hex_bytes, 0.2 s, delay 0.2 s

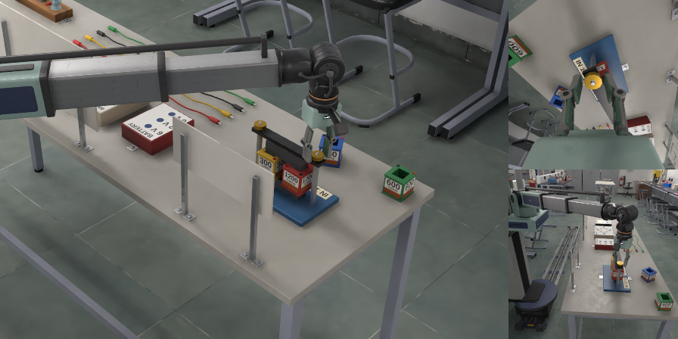R 183 1094 1561, 0 100 0, -91 0 -42, 38. Base. Camera 1260, 2 59 81, 100 -4 0

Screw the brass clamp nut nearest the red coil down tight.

8008008007FE7FF683FF0800800800
